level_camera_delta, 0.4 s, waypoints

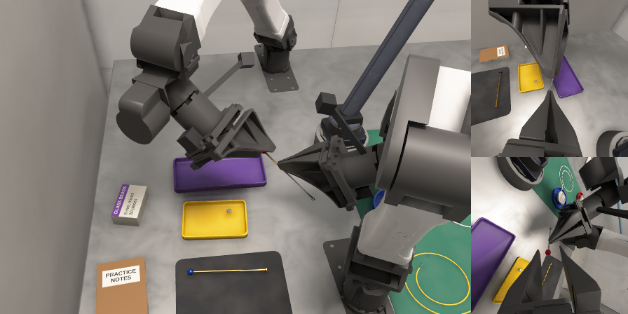R 44 511 508, 68 67 -30, 55 -74 -40, 36. L 82 533 493, -81 56 17, 30 14 94, 2. Camera 635, 0 72 69, 100 0 0

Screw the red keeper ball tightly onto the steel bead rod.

R499506499437437528500 L500500500500500500498
